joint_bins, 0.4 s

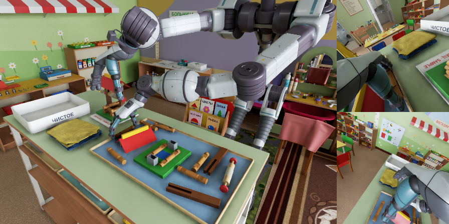R joints 101 29 -76 78 43 -115 127, 874 -229 309, 18 0 -98, 6 -100 1, 119, tips 21 -14 152, 30 130 154, 6 130 155. L joints 85 -7 -91 67 28 -66 89, 730 -359 33, 1 -17 -99, -100 2 -2, 119, tips 21 14 152, 30 -129 154, 6 -131 155. Torso joints 496. Camera 1239 387 563, -67 -60 -44, -67 75 1

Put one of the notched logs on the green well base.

128 128 128 128 128 128 128 255 128 128 128 128 128 128 128 128 128 128 128 128 128 128 128 128 246 128 125 129 128 130 129 128 129 128 128
